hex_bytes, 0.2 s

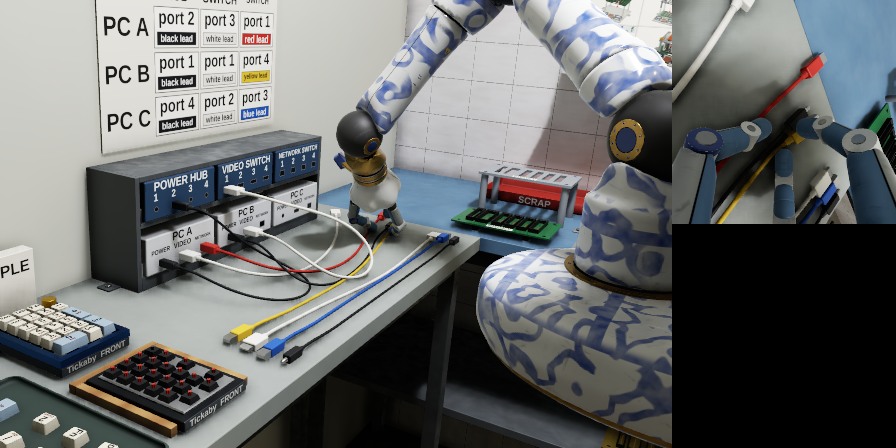R 112 361 1212, 26 75 61, 94 -34 2, 28, tips 0 -22 147, 19 11 147, -19 11 147. Base. Camera 383, 2 29 96, 100 -6 0

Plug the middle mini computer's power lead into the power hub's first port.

83379A7FE800800800CD5800800800800800800800800800800800800
